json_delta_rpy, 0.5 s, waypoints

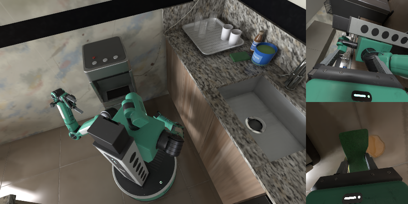R 490 114 50, 10 6 -99, 57 -82 1, 51. L -8 410 891, -11 -99 -2, -7 2 -100, 110. Camera -299 -399 1757, 49 34 -80, 46 -88 -9

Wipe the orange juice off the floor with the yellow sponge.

{"right": {"position": {"x": 0.7, "y": 0.9, "z": -6.9}, "rotation": {"roll": -0.6, "pitch": 0.0, "yaw": 0.0}, "grip": 0.45}, "left": {"position": {"x": -0.4, "y": -0.5, "z": -6.8}}}
